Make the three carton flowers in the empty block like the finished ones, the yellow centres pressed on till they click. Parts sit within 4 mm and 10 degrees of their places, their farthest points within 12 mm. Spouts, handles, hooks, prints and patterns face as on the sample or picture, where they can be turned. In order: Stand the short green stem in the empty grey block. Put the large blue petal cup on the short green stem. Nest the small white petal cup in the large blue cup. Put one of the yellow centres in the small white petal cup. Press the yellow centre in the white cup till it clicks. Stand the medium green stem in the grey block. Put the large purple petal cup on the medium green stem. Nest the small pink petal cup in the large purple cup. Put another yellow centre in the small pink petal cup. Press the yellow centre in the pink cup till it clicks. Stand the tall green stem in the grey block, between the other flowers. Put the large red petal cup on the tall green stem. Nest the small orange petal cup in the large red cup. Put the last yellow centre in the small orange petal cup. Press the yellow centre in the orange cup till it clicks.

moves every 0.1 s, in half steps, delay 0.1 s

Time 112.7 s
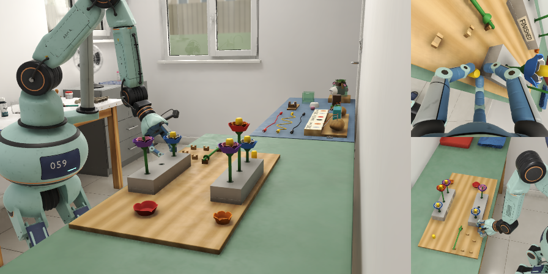C514 R469591558551571451466464413019t500482647i514508647m484510647e423460580

R500498500
R500490500t500506498i495497498m506495497
R498480500
R498470498m504494498
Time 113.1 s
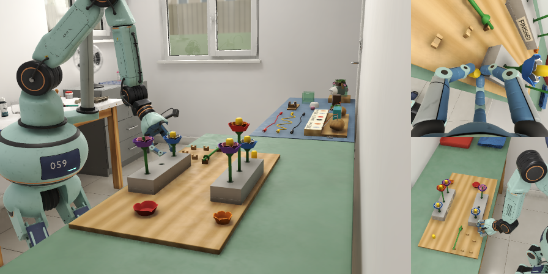C514 R469589558551571451466464413013t500482646i509505644m487510646e422459580

R497462494
R490448485
R482434476
R477418469500502500500
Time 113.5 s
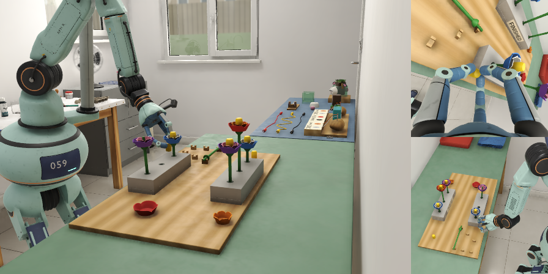C514 R467579556551571451466464413012t500483646i508504643m487510646e414452579

R477408465
R474404461500502500500
R472406460m504492497
R473406453498502500500
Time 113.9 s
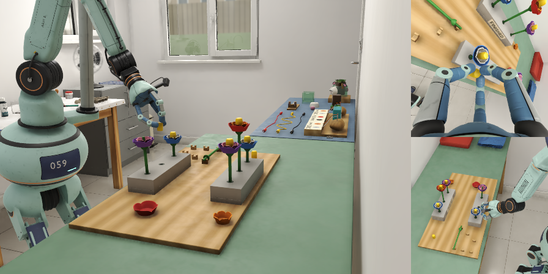C514 R462559548551571451466465413012t500483646i508504643m487510646e391440577

R476412447498504500500
R481428440
R486448433
R497480424
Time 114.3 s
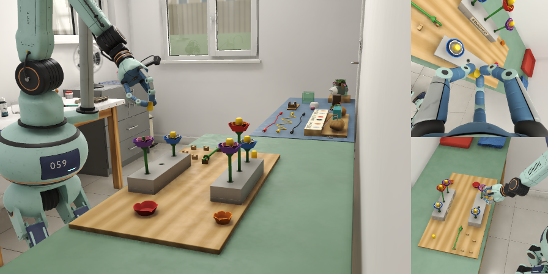C514 R457542536550571450464464414012t500482646i508504643m486509646e369434579

R508508418498502500500
R524524414
R536530412498502500500
R539530420
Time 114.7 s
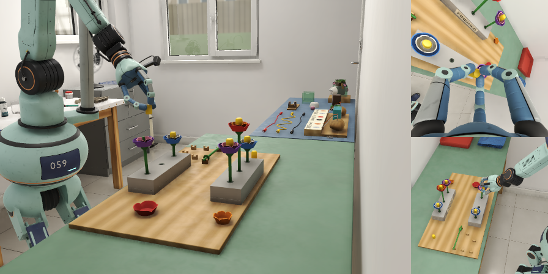C514 R460544518549571449463464414012t500482646i508504643m486509646e373435576

R539528432500502500500
R531522451m503493498
R523514466
R512506484
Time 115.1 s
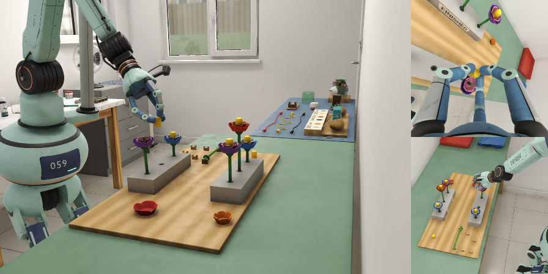C514 R467550504549571449463464414013t500483646i508504643m486509647e386440568

R503502495
hold
hold
hold
R490500497
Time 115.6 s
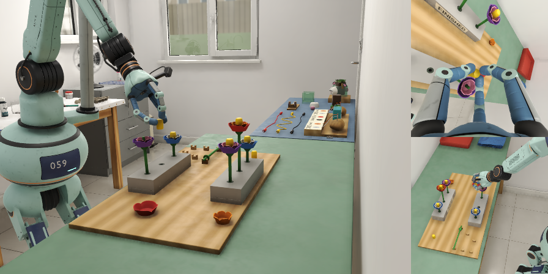C514 R468550503549571449463464415013t500483646i508504643m485509647e388441566

R477502493500500498500
R468506490501500496500
R464508491501500496500
R464508491502500498500
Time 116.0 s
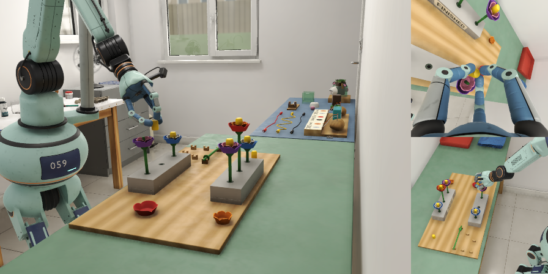C514 R464551502550570449462465414013t500483646i508504643m485509647e386440566

R469510492502500498500
R479508495
R490506497
R496504499
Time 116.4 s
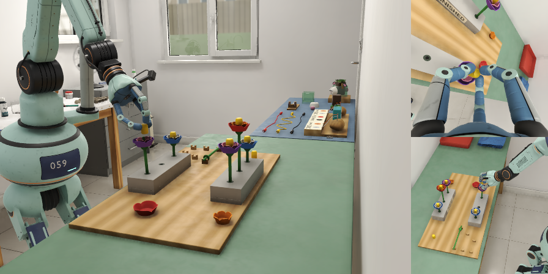C514 R458552500552570450461467414013t500483646i508504643m485509647e384440566

hold
R500502500
hold
hold
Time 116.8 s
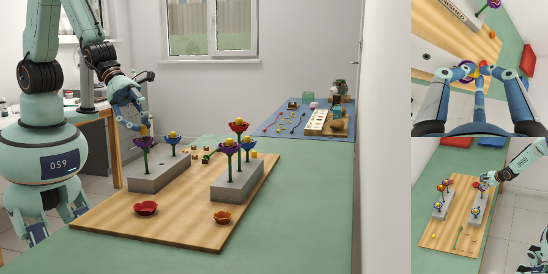C514 R457553500551570450461467414013t500483646i508504643m485509647e384440565

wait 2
Rm505493497
R498500500
R498504500
R500508500
R502512500
R502514500
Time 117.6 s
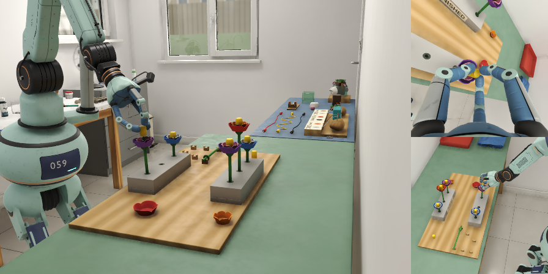C514 R457554500551570450461467414013t500482646i508504643m485509647e384440565

R502514500
R504514499
R506512497
R504512497498500498500
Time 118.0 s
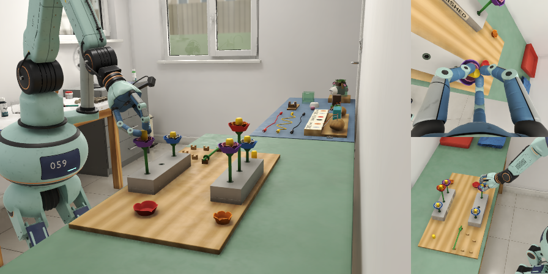C514 R458557500551570450461467414013t500482646i508504643m485509647e387441563

R500508500
R500504502500500500500
hold
R500500500
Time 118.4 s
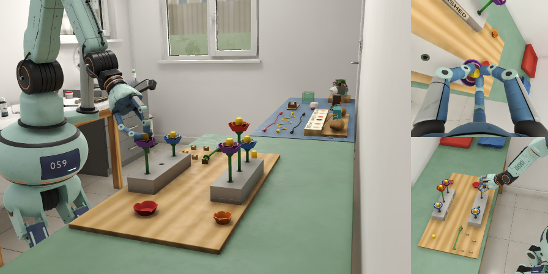C514 R458559500552569449461466414013t500482646i508504643m485509647e388442562

hold
hold
R500496500502502498500t500502499m503497498
R498490500503506495500t500501500m501500500
R494486499508518489500t500498500i502501500m498501500
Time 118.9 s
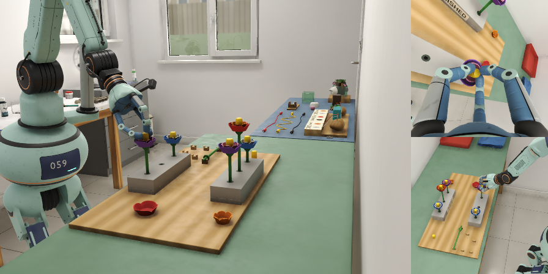C514 R458558500552569449460467414013t500482646i508504643m485509647e388442562

R492484499513528480500t500496500i504502500m496502500
R490486497515532476500t500491500i510506502m491504500
R487490496515530476500i511507502m493503499
R485496494515528480500t500496500i510506503
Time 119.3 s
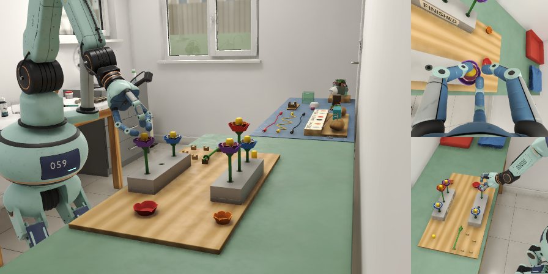C514 R456555499551566445440483422026t500476647i514508644m480512647e386441564

R485502492514526482500m499501500
R486506490510520484500i504502501
R488506490506516489500
R493504493
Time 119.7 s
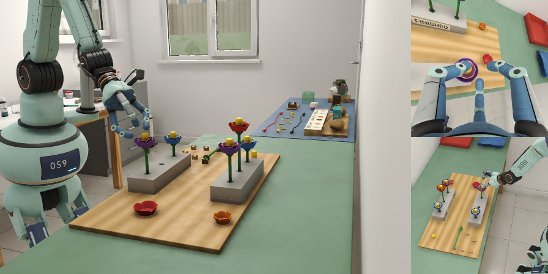C514 R453555498550565443426498433035t500474647i522512646m477513647e385441564

R498502498502502498500
hold
hold
hold
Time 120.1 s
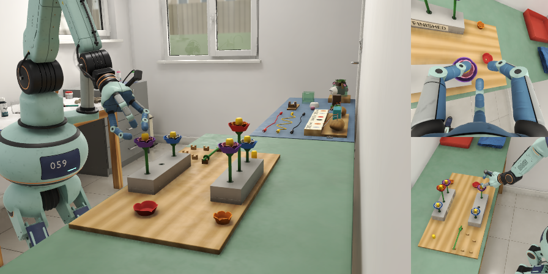C514 R452556497550565442424500435036t500474647i522513646m477513647e386441563

R500508498
R499514496
R499514496
R498512500
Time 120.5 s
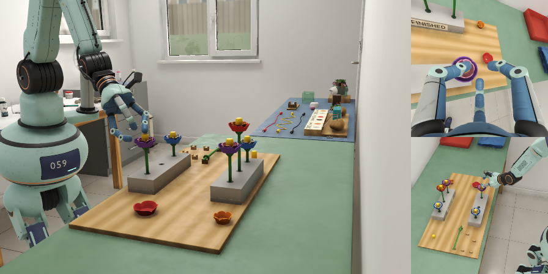C514 R452557496550564442424500435036t500474646i522513646m478513647e387441562

R498514500
R498516498
R498516498t500497502
hold
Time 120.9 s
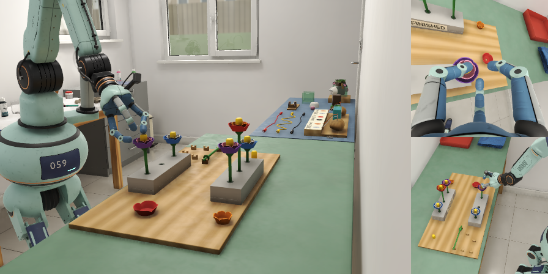C514 R452557496551564442424501435034t500477645i522513646m478513647e387442561

R498516500t500495503
hold
Rt500494503
Rt500494503
R498516500t500493503
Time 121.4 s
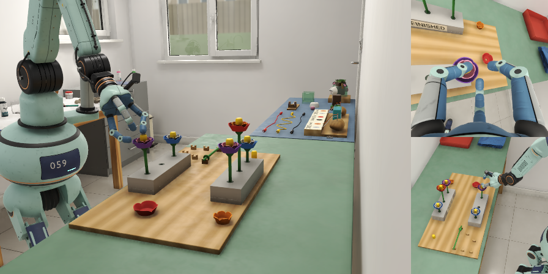C514 R452557496551563442424502435034t500476646i522513646m478513647e387442561

R498512500
R500508500
R500506500t500495502
R500504500t500496501
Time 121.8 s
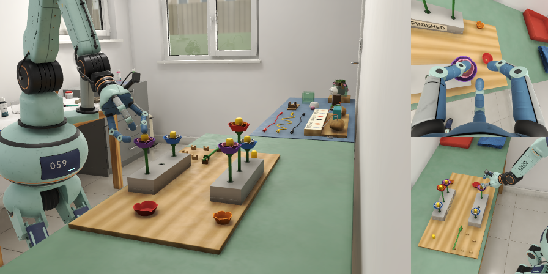C514 R452557496551564442424502435037t500472648i522513646m478513647e387442562

hold
R500502500t500499500
hold
R500500500t500501499
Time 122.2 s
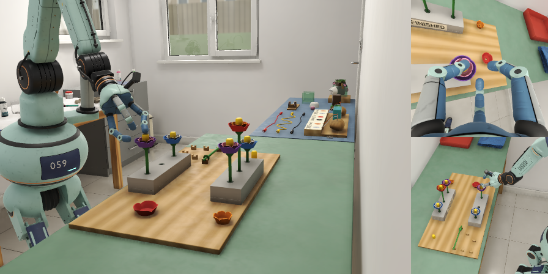C514 R452557496550564442424501435038t500470648i522513646m478513647e386441562

R500496502t500502499
R500494502
R500494500t500502499
hold
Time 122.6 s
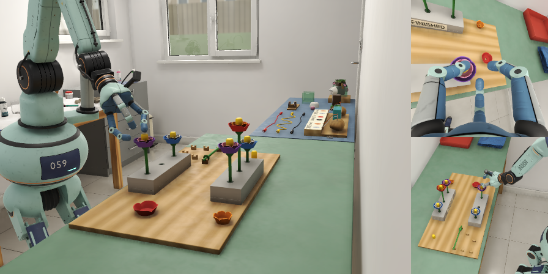C514 R452556496550565442424500435037t500472647i522513646m478513647e386441563

Rt500502500
Rt500501500
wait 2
R500492502
R503484504498500498500
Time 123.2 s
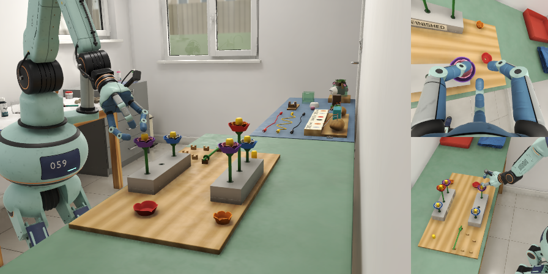C514 R452556496550565442424500435036t500474647i522513646m478513647e386441563

R508478513497498496500
R518476524499494496500
R533466546504488497500
R548456566510482499500
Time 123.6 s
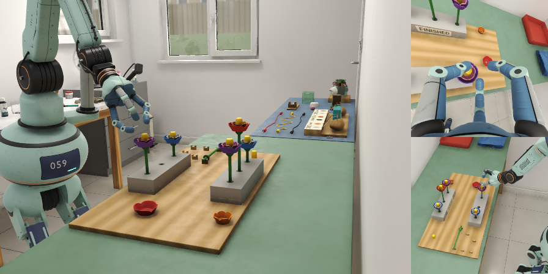C514 R455551500553563443426501433036t500474647i522513646m478513647e383439566

R557456575517480504500
R560466576523478507500
R559484574526478510500
R556504569528480514500
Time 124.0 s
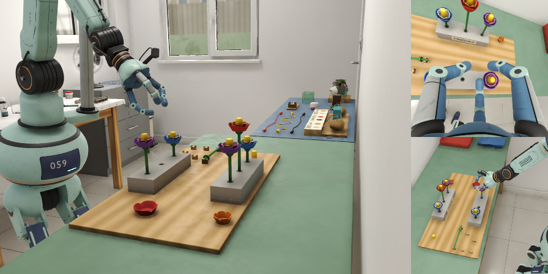C514 R467543516558571461437509423036t500474647i522513646m478513647e377436573

R554518565529480516500
R551528561529480516500
R548534556530482514500
R544538552531482516500
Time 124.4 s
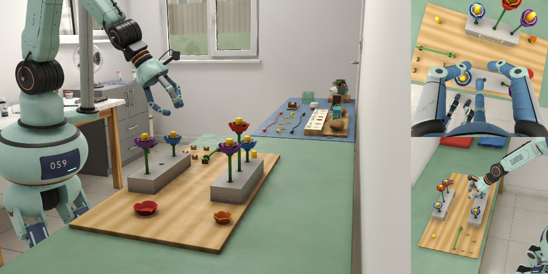C514 R478548531553584485447519418036t500474647i522513646m478513647e383438571

R541540549529482516500
R541542547528482514500
R541542547530482512500
R541542545532482512500
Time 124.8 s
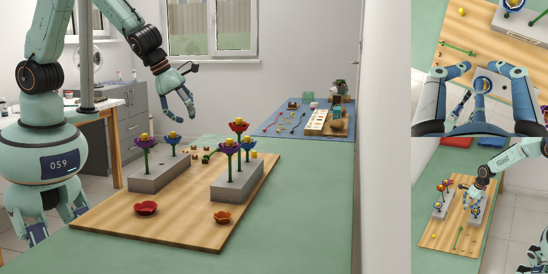C514 R486557542543590510455531417036t500474647i522513646m478513647e396444565

R539544543532482512500
R539544543532482510500
R539548545530480510500
R539552547529480508500
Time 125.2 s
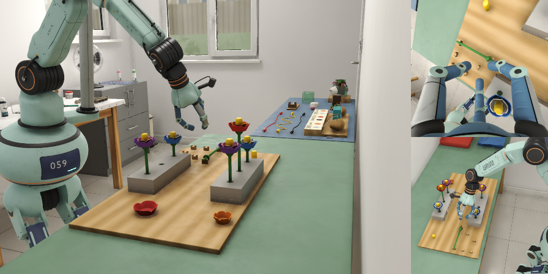C514 R495566553532588536463547420036t500474647i522513646m478513647e410455559

R539556547525482506500
R535554543519486503500
R523544535510490503500
R513532520504496501500
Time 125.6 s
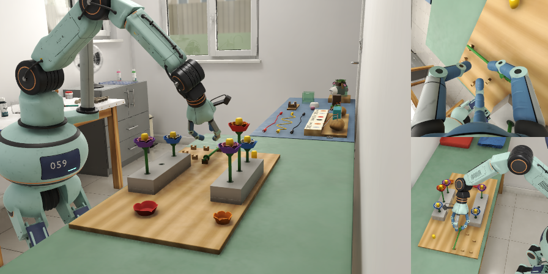C514 R502578563522581554470558424036t500474647i522513646m478513647e424471555

R505518509502498502500
hold
hold
hold
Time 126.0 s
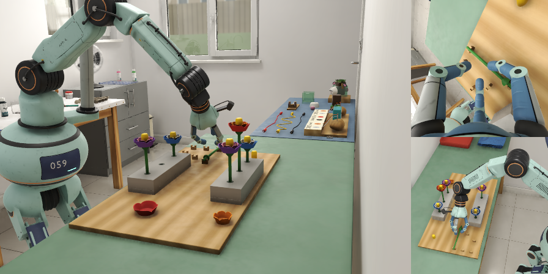C514 R503581565520581555470559425036t500474647i522513646m478513647e427475555

hold
R503516508t500505500i496498500m505497500
R506534515
R507540517t500505500i496498500
R506538515t500503499i496498499m504497498
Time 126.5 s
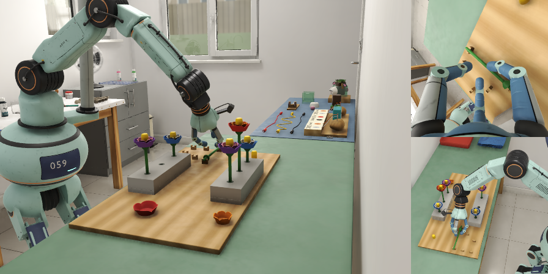C514 R504585567520581555470559425029t500477647i520512646m481512647e429477555

R506530511t500507498i492495497m509494496
R503522510t500500501i499500500m499500500
R503518510t500498501m498501501
R503516508t500497501
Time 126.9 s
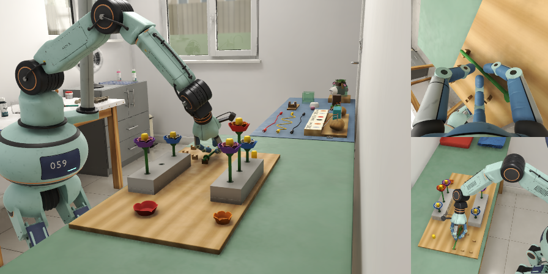C514 R505592569520581555470559425016t500483646i514508645m487508645e432481556

R501510504i502501501
hold
hold
hold
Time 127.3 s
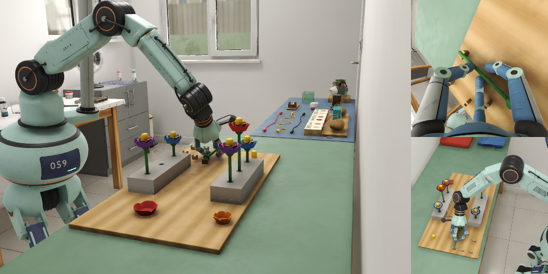C514 R505594571520581555470559425024t500480647i517510646m483510646e433482556

hold
Rt500505500i496497500m504498500
hold
Rt500505500i496497500
Ri495498500m504498500
Rt500499500i496498500m504498500
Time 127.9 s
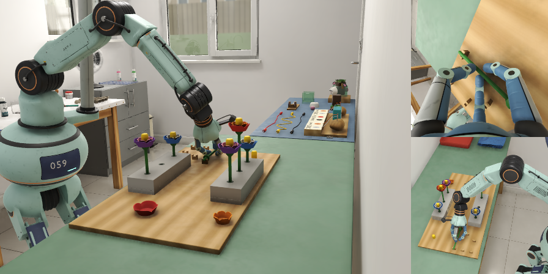C514 R505594570520581555470559425016t500484647i514508647m486508646e433482556

Rt500499500i495498500m504498500
Ri495497500m504497500
Rt500502499i499499499m501499499
Rt500505498i495497497m505498497
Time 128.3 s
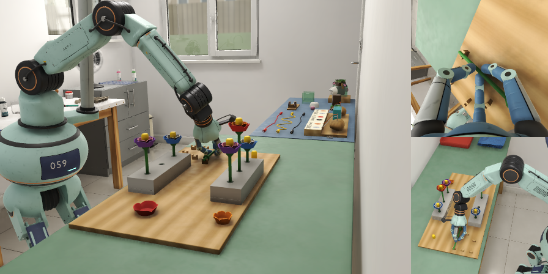C514 R505594570520581555470559425011t500483647i510506647m489506647e433482556

Rt500506497i495498496
Rt500505498i494497497m506498497
hold
Rt500502500
Rt500501500i495498497
Rm505498498
Ri495499498
Ri495499498
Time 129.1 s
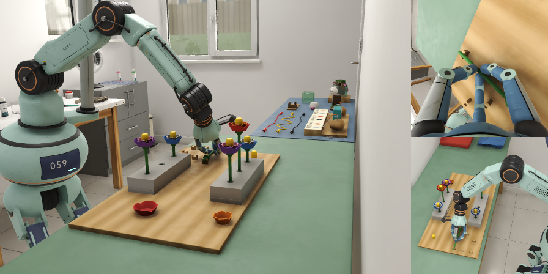C514 R505594570520581555470559425008t500486646i510505646m490506646e433482556

R500498500
R500496500
R500488500
R500480500i494499497
R500470500m506499497
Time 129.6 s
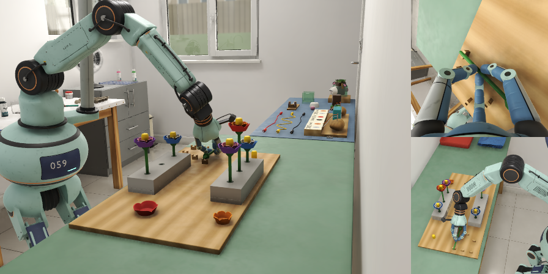C514 R505592570520581555470559425008t500487646i510505646m490505646e432481556

R500462502t500499500
R500462502
R500470500i494500498
R500480498
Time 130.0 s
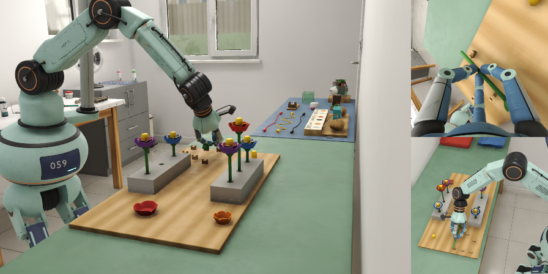C514 R505585571520581555470559425008t500486646i510505646m490505646e430477557

Rt500502499i496498498m504499498
R500498500
hold
Rt500501500i495499498
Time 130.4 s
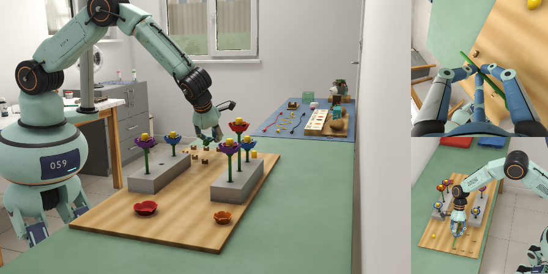C514 R505582570520581555470559425007t500487645i510505646m490505646e429475557

hold
hold
R499494492498502498500
R497488482497502496500
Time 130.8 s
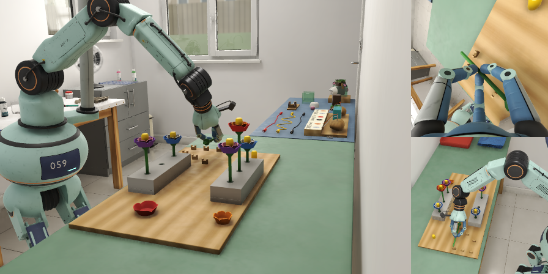C514 R505582571520581555470559425007t500487645i510505646m490505646e429475558

R496482470493502493500
R495478462486500490500
R492472459477496483500i495500498
R490472457469492480500
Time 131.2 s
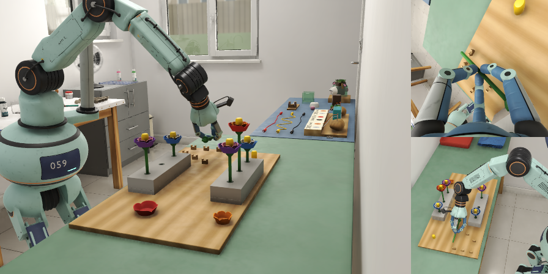C514 R505579564525583550473556422007t500487645i510505646m490505646e425471557

R490472461465488479500
R489474465465484479500
R489476467463484481500
R489476467463484481500
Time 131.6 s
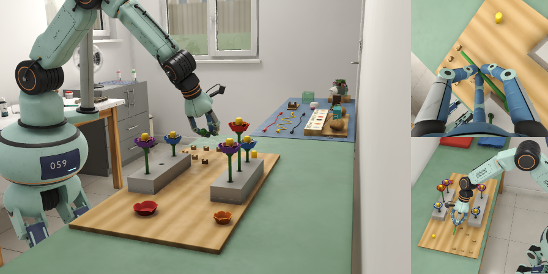C514 R503573555535588532488538408007t500487645i510505646m490505646e418462559

R489474469463482483500m505499498
R487474467461482483500
R486474470462482485500
R484474470460482486500
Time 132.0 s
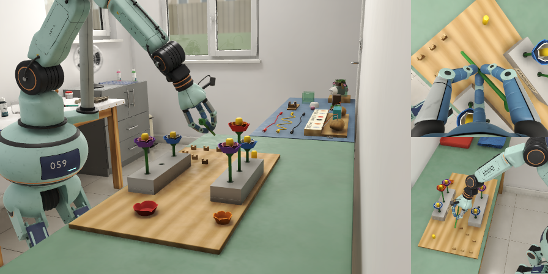C514 R500567547545589512504512401007t500487645i510505646m490505646e410454562

R482474472460482488500
R480472475460482488500
R476474475460482490500
R470478472458480492500
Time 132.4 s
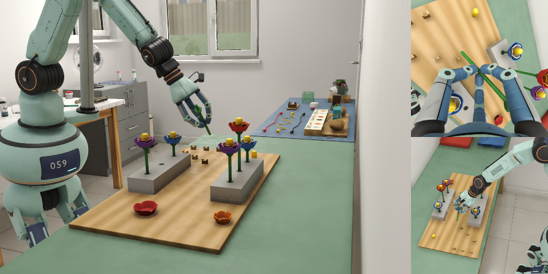C514 R497561541553584493518481404007t500487645i510505646m490505646e403448566

R463484471459480494500
R457494470457480496500
R454502472456480500500
R450510473454480505500
